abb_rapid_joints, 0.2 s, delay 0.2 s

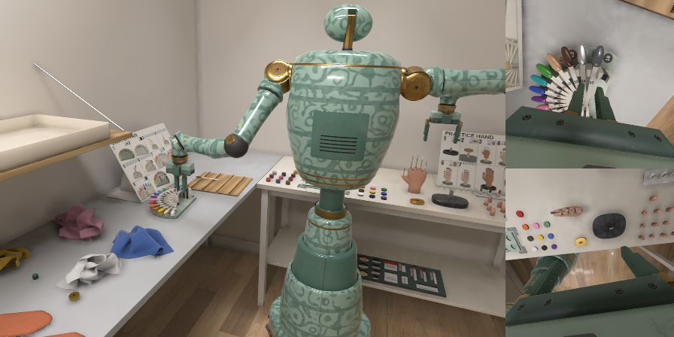R joints 13 95 -23 121 115 -91 57, 319 -439 292, 0 0 -100, 0 -100 0, 110. L joints -34 18 70 85 74 -105 -35, -31 636 68, 0 1 -100, -3 -100 -1, 21. Torso joints 446. Base. Camera -1342 18 654, 92 21 -32, 23 -97 2
T_ROB_R: MoveAbsJ [12.8,95.3,-22.6,121.2,115.0,-91.2,57.0], vmax, fine, tool0;
T_ROB_R: g_MoveTo 110.0;
T_ROB_L: MoveAbsJ [-34.1,17.6,70.0,85.3,73.5,-105.1,-35.0], vmax, fine, tool0;
T_ROB_L: g_MoveTo 20.9;
Set_torso [446.1];
Set_base [0.0,0.0,0.0];

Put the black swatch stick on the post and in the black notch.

T_ROB_R: MoveAbsJ [12.8,95.2,-22.6,121.1,114.9,-91.2,57.0], vmax, fine, tool0;
T_ROB_L: MoveAbsJ [-34.5,17.5,71.0,87.6,75.2,-108.2,-32.4], vmax, fine, tool0;
